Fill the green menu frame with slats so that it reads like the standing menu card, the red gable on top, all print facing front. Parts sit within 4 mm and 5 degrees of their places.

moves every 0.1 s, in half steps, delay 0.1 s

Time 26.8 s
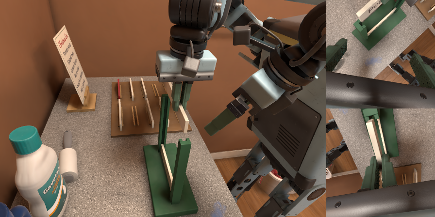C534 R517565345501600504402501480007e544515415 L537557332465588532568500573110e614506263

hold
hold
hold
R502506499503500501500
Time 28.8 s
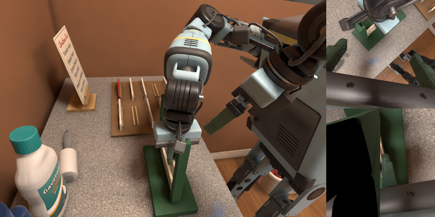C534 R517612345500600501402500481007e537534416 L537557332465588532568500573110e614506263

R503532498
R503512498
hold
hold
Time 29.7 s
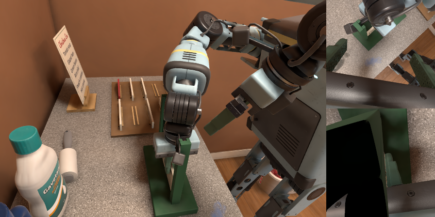C534 R518617345500600501402500480030e536536415 L537557332465588532568500573110e614506263

R498496501
R500480500
R500458500
R500430500
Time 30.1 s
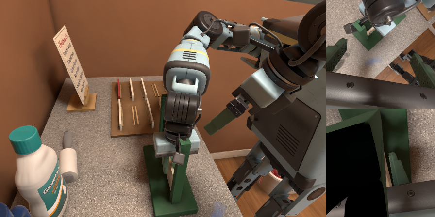C534 R518614345500600501402500480030e536534416 L537557332465588532568500573110e614506263

R498410501
R499398503
R498396508
R494402526
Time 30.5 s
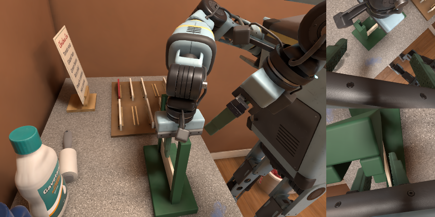C534 R517597345500600501402500480030e538526418 L537557332465588532568500573110e614506263

R491412549
R489422566
R486430577
R486442586501500497500
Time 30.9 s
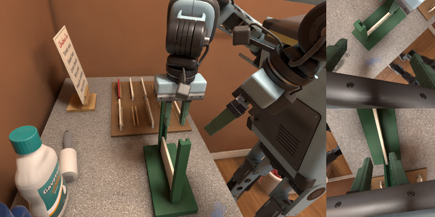C534 R515576356500600501402500480030e539513432 L537557332465588533568500573110e614506263

R485454591
R483476597
R488498601
R500526598
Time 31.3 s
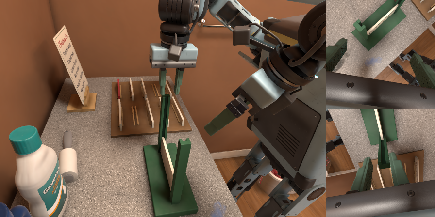C534 R511568377501600501402501480030e538509451 L537557332465588533568500573110e614506263

R511546590
R522562580500500500500e506510577
R530570570
R534572568
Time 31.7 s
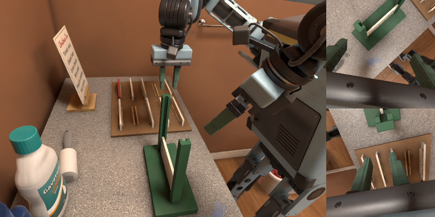C534 R513576394500600501402500480030e538511466 L537557332465588533568500573110e614506263

R535576570
R532572569
R532572569
R534572568
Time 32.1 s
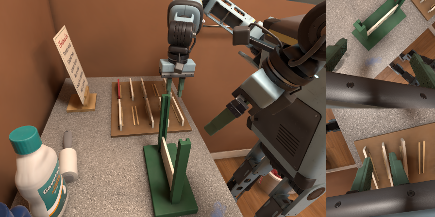C534 R520594411500600501402500480030e540518484 L537557332465588532568500573110e614506263

R534572568
R531572567497500499500
R530568561e519556563
R525552548500500500500e516558553
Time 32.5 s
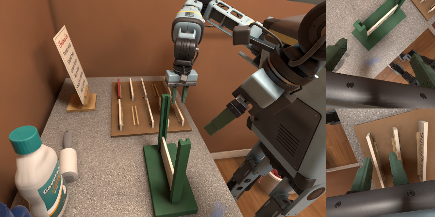C534 R526610426500600500402500480030e544527497 L537557332465588533568500573110e614506263

R516532532e513550539
R506516515
hold
R500500500
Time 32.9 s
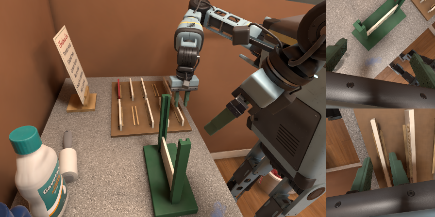C534 R529617432500600500402500480030e545534502 L537557332465588532568500573110e614506263

hold
hold
hold
R498512501
R498526501e496522500
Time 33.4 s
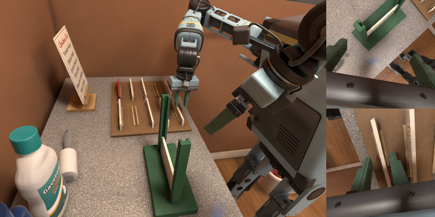C534 R529617432500600500402500480030e545534502 L537557332465588532568500573110e614506263

R499540503e493538499
R499544503e493536499
R501540502e492530498
R499528498e495524498
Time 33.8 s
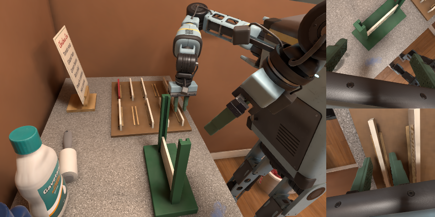C534 R529625432500600500402500481030e543541502 L537557332465588532568500573110e614506263

R499516498
R500504500
hold
R500500500500500500470
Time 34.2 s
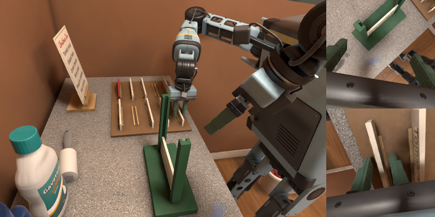C534 R529628432500600500402500481030e543543502 L537557332465588532568500573110e614506263

hold
hold
hold
R500496500
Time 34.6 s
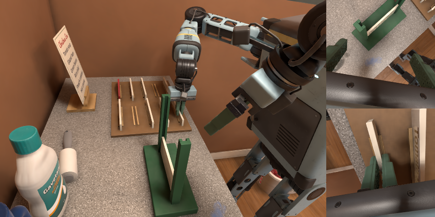C534 R529628432500600500402500481007e543543502 L537557332465588532568500573110e614506263

R500478500
R499456498
R493430495
R485410485
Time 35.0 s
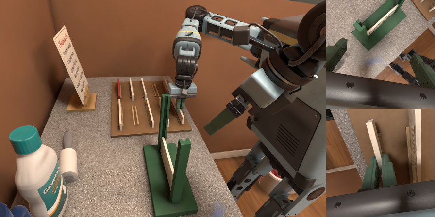C534 R528622432500600500402500481007e545540503 L537557332465588532568500573110e614506263

R474402474502500499500
R463406463504500500500e484450463
R457410460e482448455
R456410458e485450453
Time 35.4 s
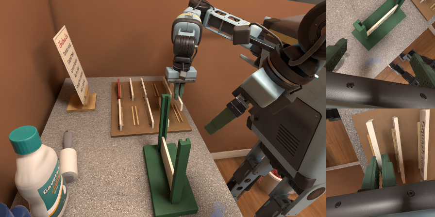C534 R524603427500600501402500480007e543532499 L537557332465588532568500573110e614506263

R456408458503500501500
R456406458
R456412458
R456412454503500501500
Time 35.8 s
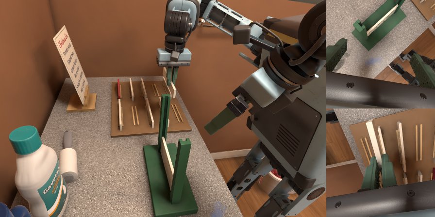C534 R513581416500600503402501480007e540520486 L537557332465588532568500573110e614505263

R463418443
R472428429
R485448412
R497466401
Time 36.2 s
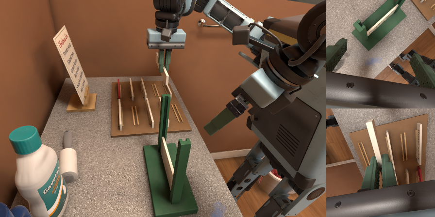C534 R507564402500600504402501480007e537514469 L537557332465588532568500573110e614505263

R507484395
R514494391
R517500392
R518500393
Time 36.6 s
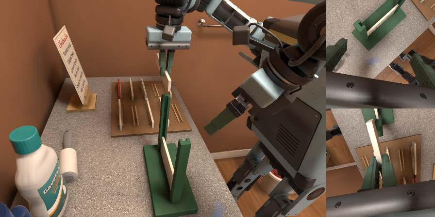C534 R510560379500600504402501480007e536512447 L537557332465588532568500573110e614505263

R520500392
R518500393
R516504397501500502500
R514512407
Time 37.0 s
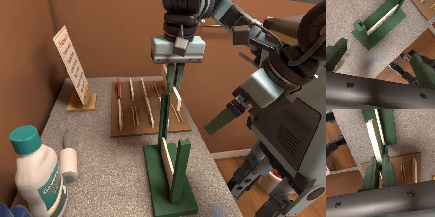C534 R515561356501600504402501480007e540515424 L537557332465588532568500573110e614505263

R511524441
R505530476
R499520498
R498508501
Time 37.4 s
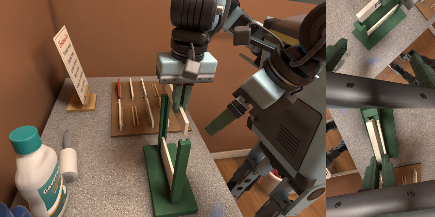C534 R517566345500600504402501480007e542518416 L537557332465588532568500573110e614506263

hold
R502500499
hold
hold
